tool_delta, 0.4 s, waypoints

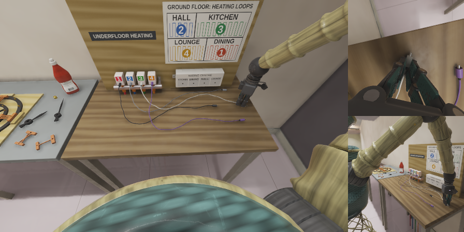R 398 576 599, 0 100 0, -44 0 -90, 11. Base. Head -12 49. Camera 594, 0 76 65, 100 0 0

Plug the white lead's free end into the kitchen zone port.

R491504485500500498489 B500500500 E501500
